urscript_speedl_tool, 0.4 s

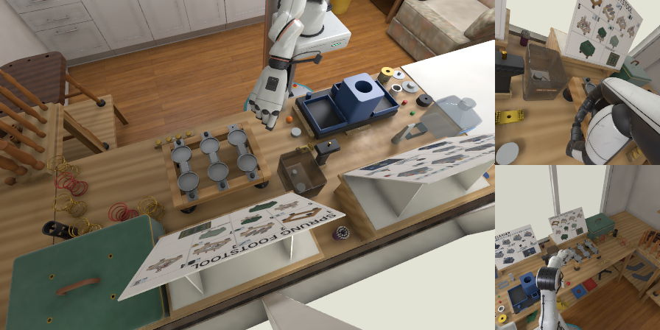R 78 666 521, 1 100 0, -36 1 -93, 2, tips 25 49 154, 26 81 157, 9 63 92, -14 60 82, -31 59 74. Base. Camera 798, -2 89 46, 100 2 0

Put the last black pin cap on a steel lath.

speedl(in_tool([-0.147, 0.053, 0.013, 0.01, 0.01, 0.69]), a=5)
rq_move(255)
set_thumb([0.000, 0.000, 0.000])
set_index([0.000, 0.000, 0.000])
set_middle([0.000, 0.000, 0.000])
set_ring([0.000, 0.000, 0.000])
set_little([0.000, 0.000, 0.000])
set_base([0.000, 0.000, 0.000])
